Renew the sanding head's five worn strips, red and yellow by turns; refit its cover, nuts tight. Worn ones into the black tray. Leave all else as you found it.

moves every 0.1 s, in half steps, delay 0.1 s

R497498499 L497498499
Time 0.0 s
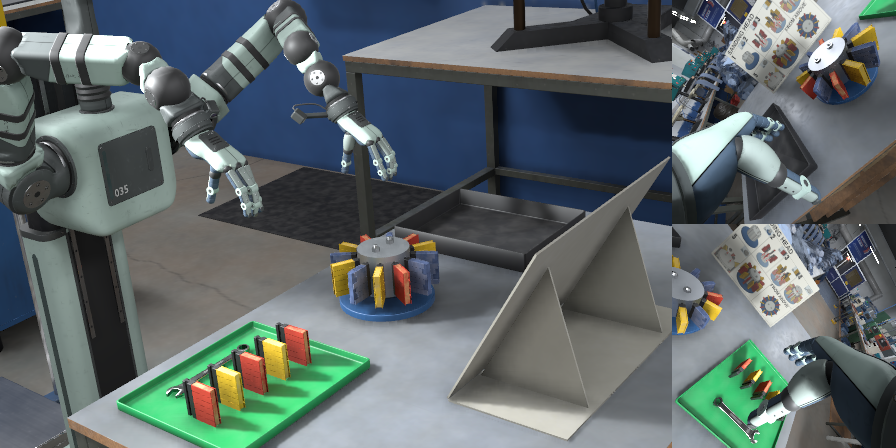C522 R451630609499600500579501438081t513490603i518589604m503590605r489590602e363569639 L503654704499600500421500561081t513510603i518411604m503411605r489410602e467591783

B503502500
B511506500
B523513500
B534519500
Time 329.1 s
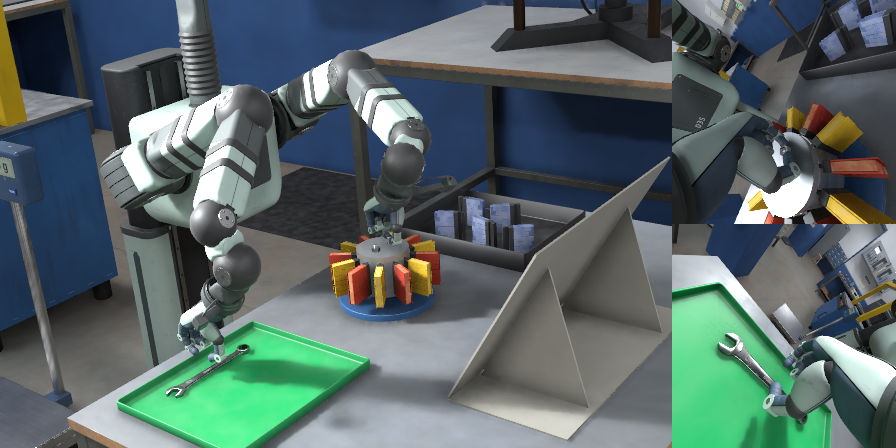C522 R433687591501600500424501565015t514520591i514559591m506537562r492534555e457599630 L512669648499600500540500408003t514471589i516450592m506462553r491464547e501602691

hold
hold
Le491496496
Lt502496499i501506497
Lt501498500i500503499
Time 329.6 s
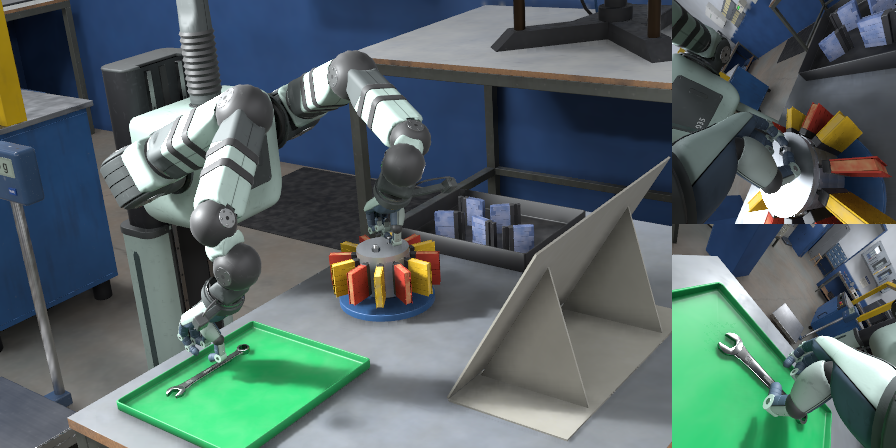C522 R433687591501600500424501565015t514520591i514559591m506537562r492534555e457599630 L512669648499600500540500408003t514471589i516450592m506462553r491464547e500602690

L502498503501496497500t499500500i499500500
L502498503501482497500t500501500i500499500
L502498503502460499500
L500500504500430500500t500501500i500499500
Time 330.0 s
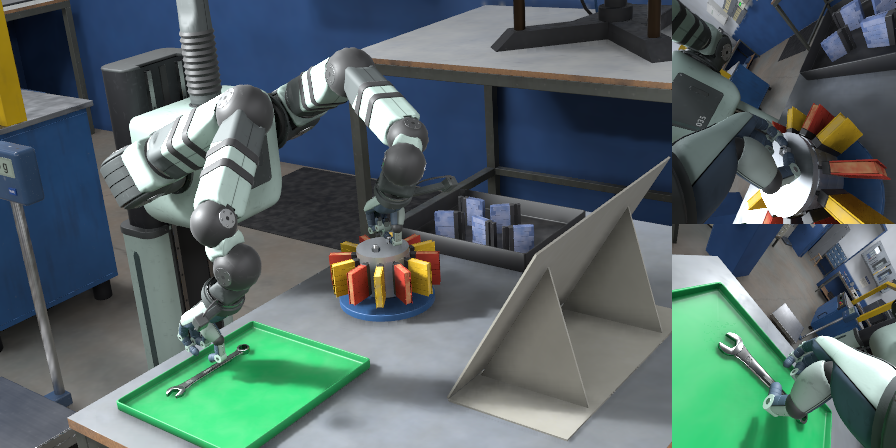C522 R433688591501600500424501565015t514520591i514559591m506537562r492534555e457599630 L512669648500600500545500411004t514472590i515449592m506462553r491464547e500601691

L500500504499402498500t500502500i500498500
L500498504499386498500t500505500i500494500m500500501r500501501
L500498504500382500500t500505501i499493500m500501505r500501504
L499498503500384500500i498494500r500502505
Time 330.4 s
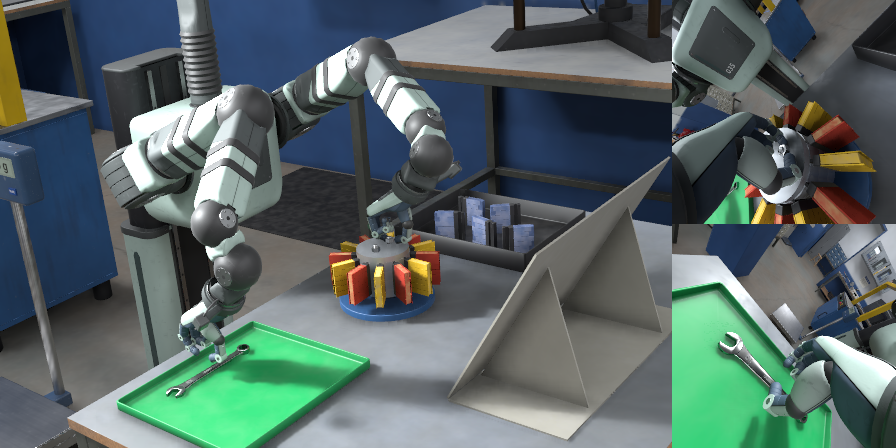C522 R433687591501600500424501565015t514520591i514559591m506537562r492534555e457599630 L513669648501600500591499458008t514474590i516446592m506462553r491464547e511598701

L499498503500384500500m500500505r500502505
L500498504497384499500i499500500m499500505r500501504e542478599
L499498506497384499500r500500503
L498500504499384498500i500502500m500501503
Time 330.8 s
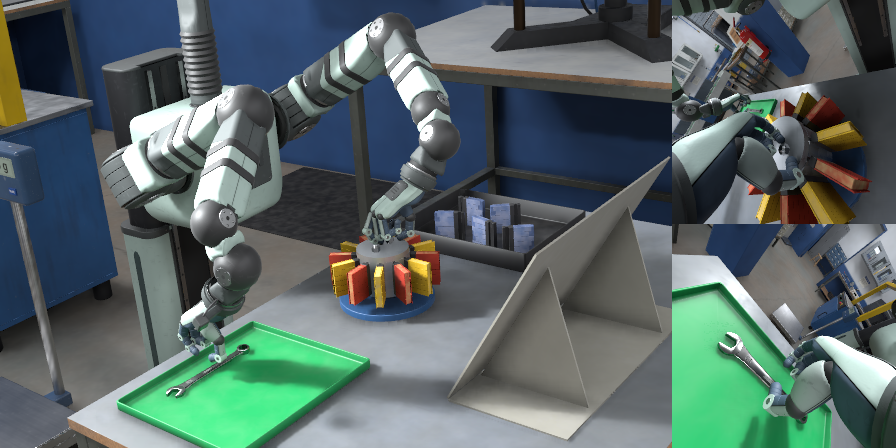C522 R433687591501600500424501565015t514520591i514559591m506537562r492534555e457599630 L513669649500600500591500542013t514478591i514441591m505463559r491467553e522591721

L498500501499382498500
L498498501499382498500
L498498501499384498500r500500501e474468500
L497500499499386498500
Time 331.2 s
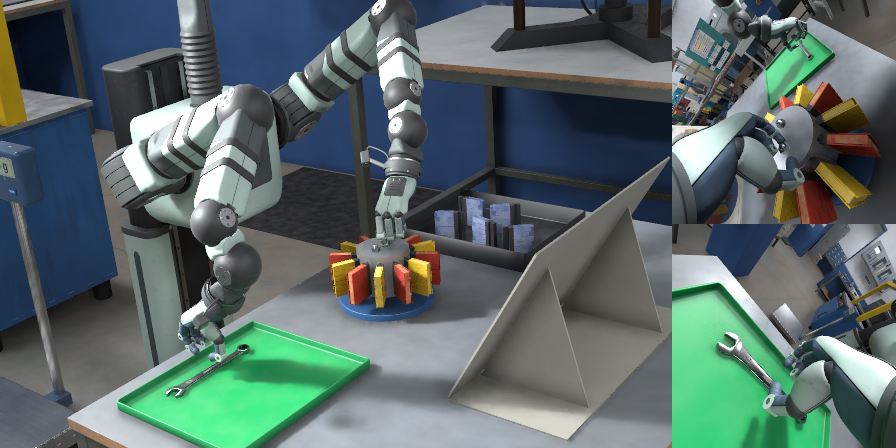C522 R433687591501600500424501565015t514520591i514559591m506537562r492534555e457599630 L512669649500600501525499597012t514478591i514443591m505464562r491466555e522585734

L497500499499390498500
L497498499499392498500i500500501
L496498498499390498500
L496498498499386498500
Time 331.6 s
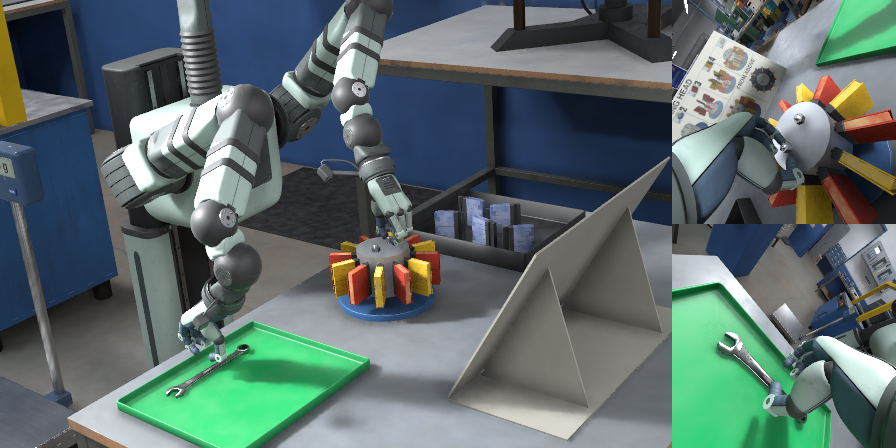C522 R433687591501600500424501565015t514520591i514559591m506537562r492534555e457599629 L512669649500600501447499585012t514478591i514443591m505464562r491466556e509577723

L497498499499384498500e425524401
L497498499499396498500
L496502500498426501500
L497500502498458501500
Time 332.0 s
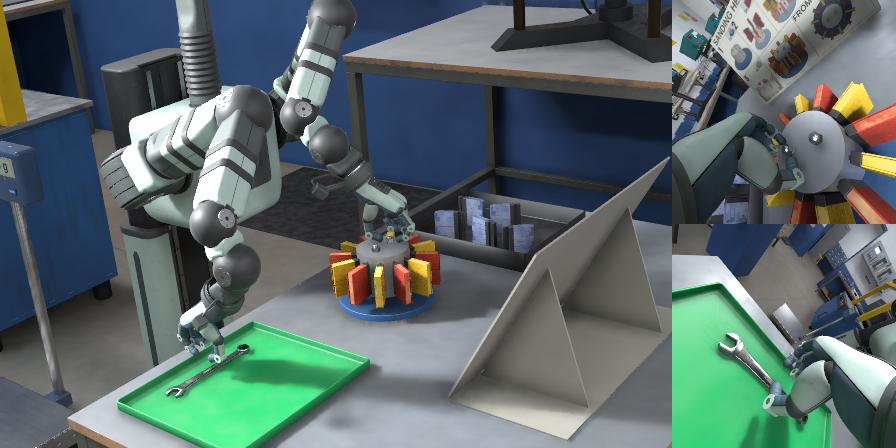C522 R433688591501600500424501565015t514520591i514559591m506537562r492534555e457599630 L512669649501600500402500519012t514478591i514443592m505464562r491466556e492579704

L498500504
L499500503500496500500
hold
hold
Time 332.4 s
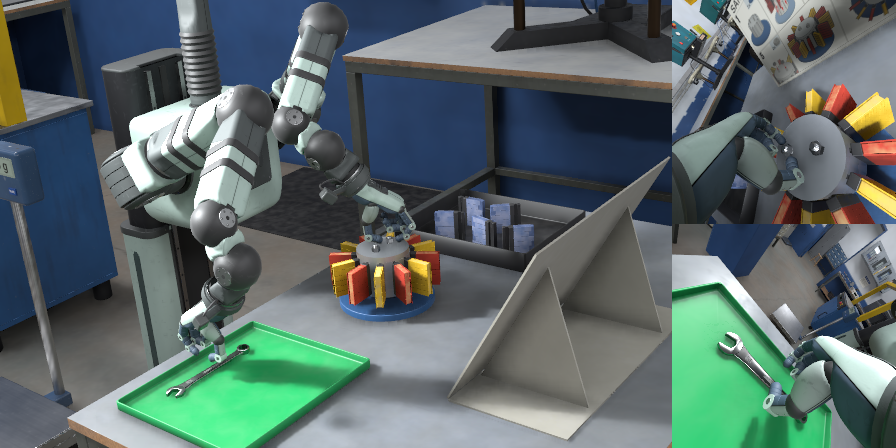C522 R433687591501600500424501565015t514520591i514559591m506537562r492534555e457599630 L512669649500600499400500501012t514478591i514443592m505464562r491466556e489581700

L498498501500514500500t500497500i500504500
L498498501500526500500t501495500i501506500
L499500503500526500500
L499500503500522500500i501506500
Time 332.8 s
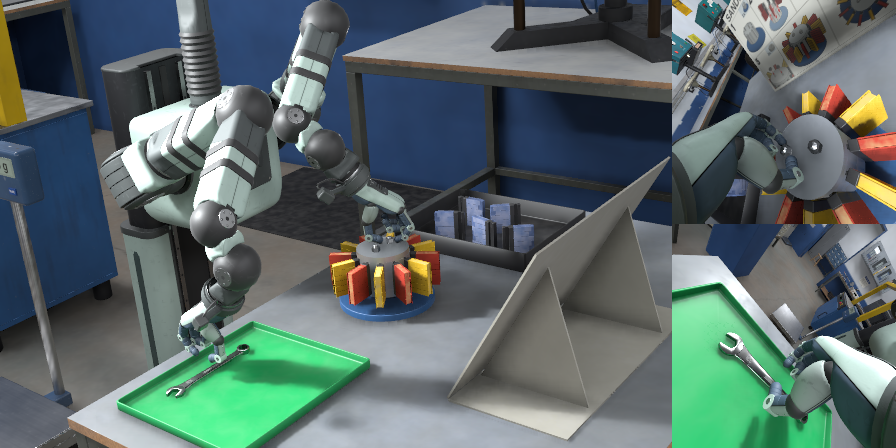C522 R433688591501600500424501565015t514520591i514559591m506537562r492534555e457599630 L511669648500600500400500510008t514476591i515446592m505464562r491466556e490580702

L498498501500520500500i500501499
L497500502500520500500t500498499
L498500504500534500500t500498500
L500498504500554500500t500497500
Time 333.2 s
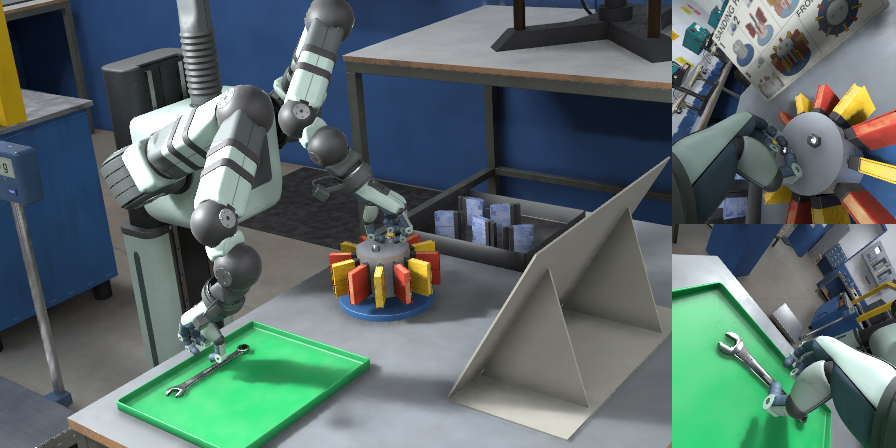C522 R433687591501600500424501565015t514520591i514559591m506537562r492534555e457599630 L511669648500600500403500525004t515472591i515448592m505464562r491466556e492579705

L500500504501582502500t500497500i500501500
L500500504501602502500t499501500e591504587
L502500506501608502500t500499498i501504498r500500499
L503502505498610501500t500496497i501506497m500500498r500500497
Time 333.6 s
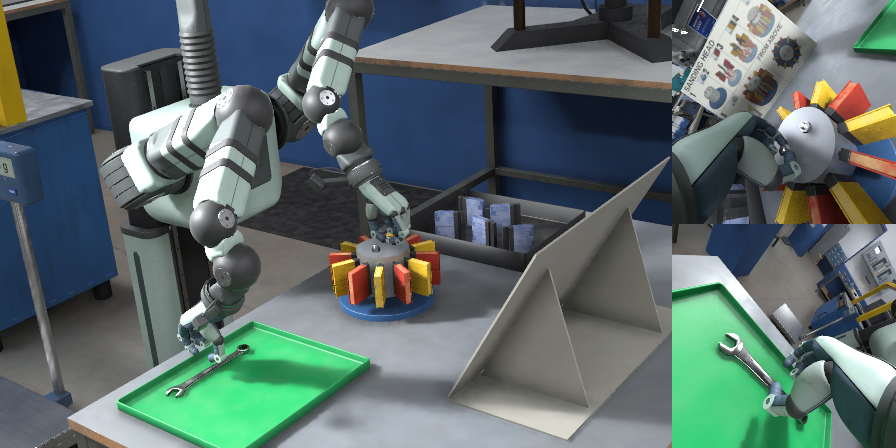C522 R433687591501600500424501565015t514520591i514559591m506537562r492534555e457599630 L511669648500600501432499573003t515471591i515447592m506464562r491466556e505577718

L502502503498612501500t500494497i501507497m500500497
L502500503501612502500r500500498
L501498502501614502500m500500497r500500498
L501500502499616503500r500500498
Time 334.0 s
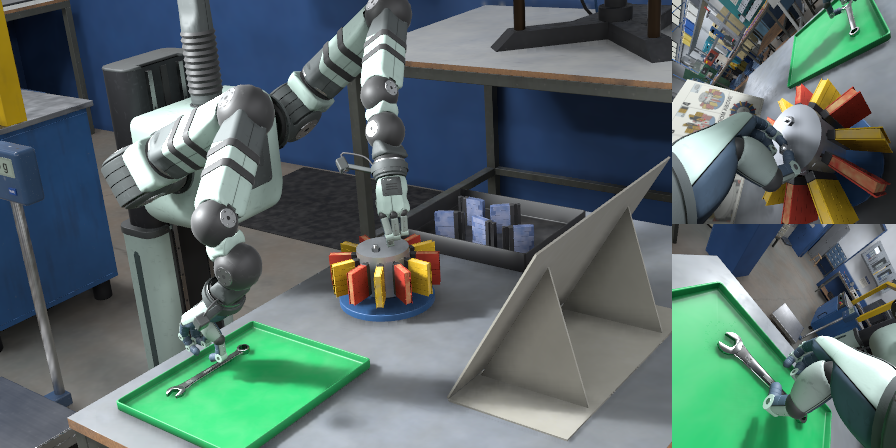C522 R433687591501600500424501565015t514520591i514559591m506537562r492534555e457599629 L512669649500600501507499600001t515470589i515448591m506464560r491466553e521585733

L501500502499616503500m500500497r500500498
L501500502500614500500r500500498
L501500502500614500500
L500500500500614500500m500500497r500499498
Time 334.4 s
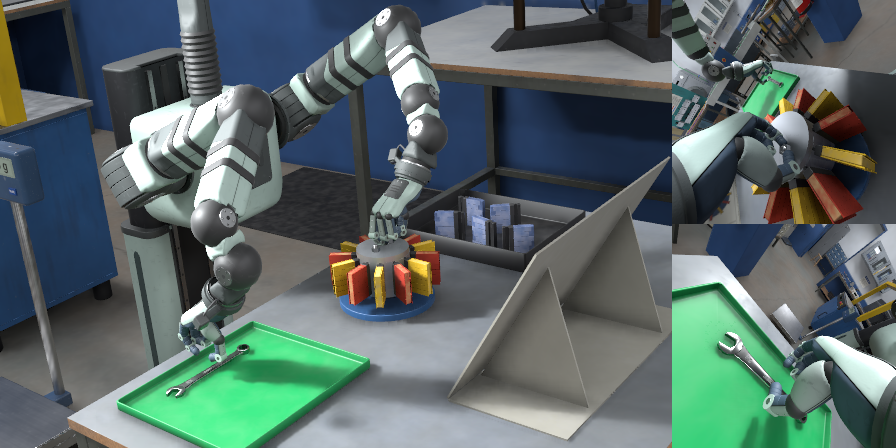C522 R433687591501600500424501565015t514520591i514559591m506537562r492534555e457599630 L512669648500600500580500560001t515470590i515448591m506464556r491466550e523591726

L498500501500612500500
L498500501501612502500
L498500501501614502500m500499499r500499498
L498500501500612500500
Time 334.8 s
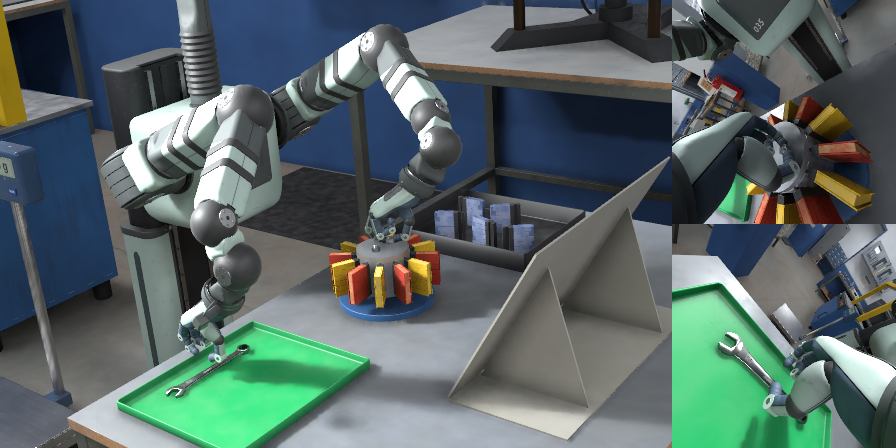C522 R433687591501600500424501565015t514520591i514559591m506537562r492534555e457599630 L512669648500600499598500480001t515470590i515449591m506464554r491465549e515596706

L498500504502598499500
L498500504502582499500e447514453
L498500504500562500500
L499498503500544500500
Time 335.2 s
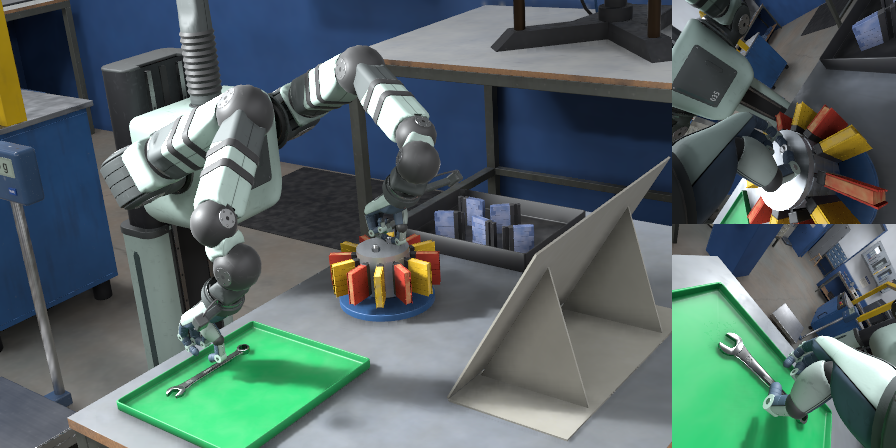C522 R433687591501600500424501565015t514520591i514559591m506537562r492534555e457599630 L512669648500600500559501419002t515470590i515449591m506463553r491464547e503601693

L499500503500524500500
L499500503
hold
hold
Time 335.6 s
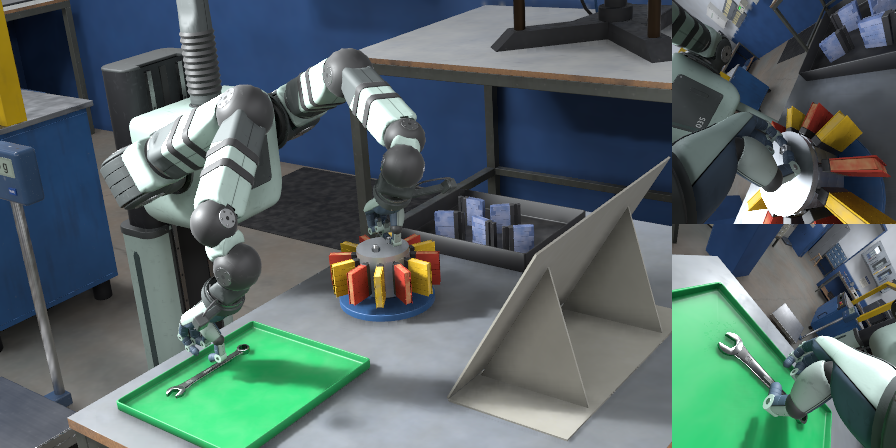C522 R433687591501600500424501565015t514520591i514559591m506537562r492534555e457599630 L512669648500600501540501409002t515470590i515449591m506463553r491464547e499601690

Lt501498499i501503499
L499500503499494498500t500499500i500501500
L499500503499476498500t500501500i500499500
L500500504498452501500
L500500504498422501500t500501500i500499500
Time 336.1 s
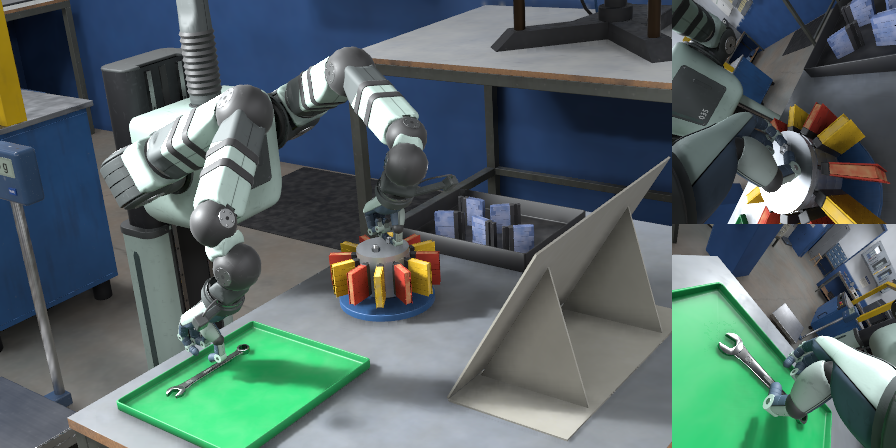C522 R433687591501600500424501565015t514520591i514559591m506537562r492534555e457599630 L512669648501600500552500414003t515471590i515448591m506463553r491464547e500601691

L502500503500396500500t500501500i500498500
L500500504500386500500t500505501i499495500
L500498504500384500500t500506501i499495500
L500498504500384500500t500505500i499495500
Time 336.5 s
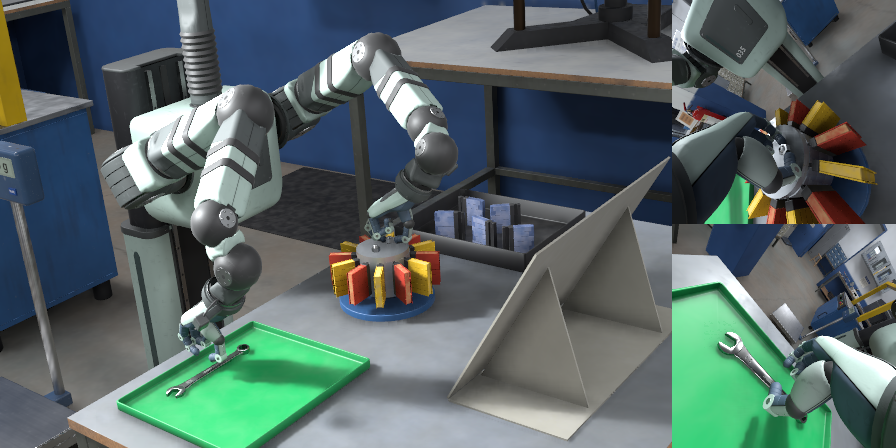C522 R433687591501600500424501565015t514520591i514559591m506537562r492534555e457599630 L512670648500600500597500474008t515474590i515445591m506463553r491464547e512597702

L500500504499384498500i499497501
L499500506499384498500i500501501
L498498504499382498500
L499500503497382499500t500501500m500501509r500502509e517484575
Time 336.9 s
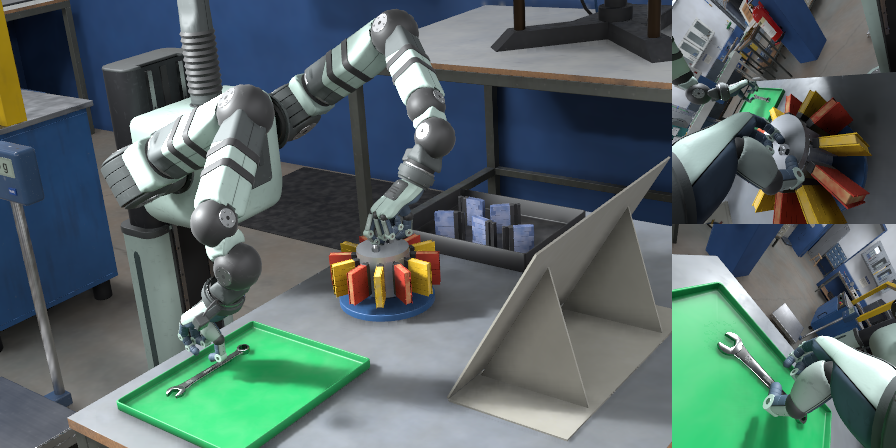C522 R433687591501600500424501565015t514520591i514559591m506537562r492534555e457599630 L512670649500600501582499557012t515477590i514443591m506463553r491464547e522591722

L498500501497384499500
L498500501499384498500i500499501
L498500501499384498500
L497500499499386498500e451462457
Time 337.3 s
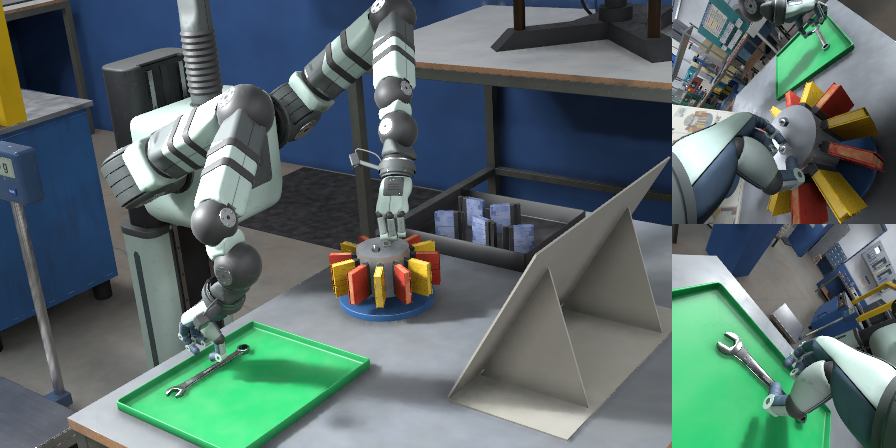C522 R433687592501600500424501565015t514520591i514559591m506537562r492534555e457599629 L512669649500600501509499600012t515478590i515444591m506464562r491466555e522586734

L499500498500390500500i499498501e442470432
L499500498500390500500
L497500499499390498500
L497500499499386498500
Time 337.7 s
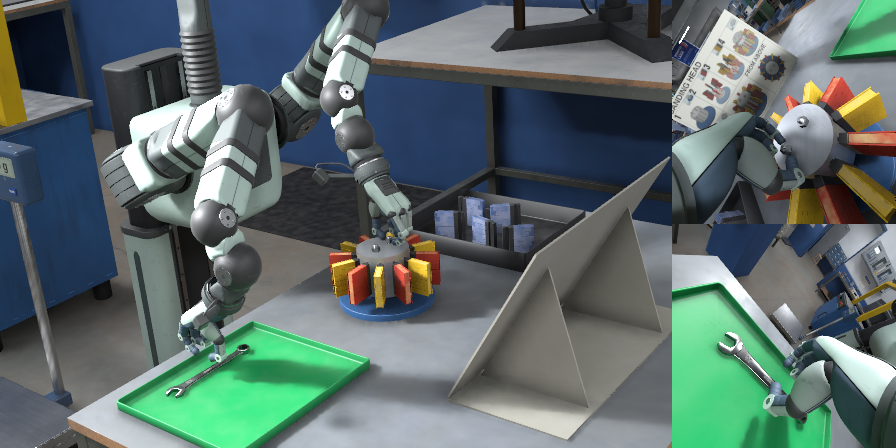C522 R433687591501600500424501565015t514520591i514559591m506537562r492534555e457599629 L512669649499600500433499574012t515478590i514443591m506464562r491466556e509578722

L497500499499384498500e418524401
L497500499499404498500
L496500500500436500500
L498500504500468500500
